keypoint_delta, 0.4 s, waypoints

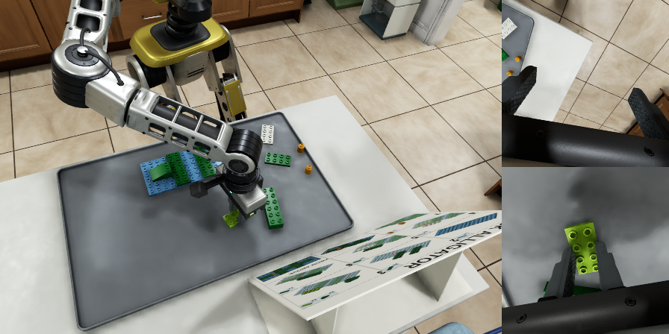R 15 687 391, 0 100 0, -57 0 82, 24. L 268 381 804, 0 100 0, 80 0 60, 110. Base. Camera 711, 5 80 60, 100 -6 0

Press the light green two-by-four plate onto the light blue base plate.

R496476514490500523510500477 L500500500
